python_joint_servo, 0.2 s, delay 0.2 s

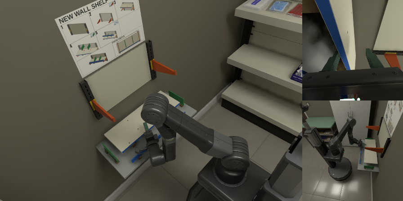R joints -34 58 118 -117 82 84, 544 129 840, 88 -47 -11, 13 0 99, 66. Torso joints 377. Base. Camera -109 535 1858, 56 -41 -72, -68 -72 -13
arm.servo_j([-0.599, 1.020, 2.065, -2.045, 1.432, 1.461])
arm.gripper.move(0.066)
torso.move(0.377)
base.move(0.000, 0.000, 0.000)

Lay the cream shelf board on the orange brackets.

arm.servo_j([-0.496, 1.035, 2.008, -2.144, 1.402, 1.427])
